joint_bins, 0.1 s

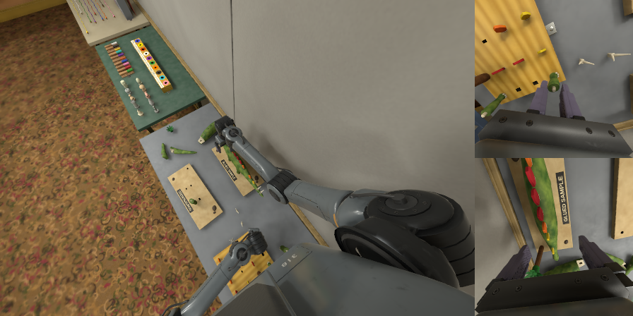R joints 24 -2 -5 65 5 -89 1, 563 -200 185, 0 0 -100, 0 100 0, 94. L joints 2 13 -81 91 -17 -77 -26, 92 -48 80, 0 0 -100, 83 -55 0, 26. Torso joints 707. Base. Camera 206 -31 995, 30 -20 -93, -56 -83 0

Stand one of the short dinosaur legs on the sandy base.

128 128 128 128 128 128 128 255 128 128 128 128 128 128 128 1 128 128 128 128
